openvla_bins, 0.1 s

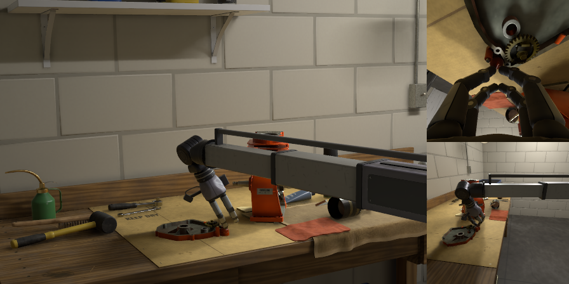R 48 239 1798, 45 87 19, -15 -13 98, 3, tips 19 -10 147, 18 9 147, -18 7 147, -18 -7 147. Camera 531, -2 -99 -14

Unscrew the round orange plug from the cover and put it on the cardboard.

128 128 129 127 94 123 0 128 128 128 128 128 128 128 128 128 128 128 128
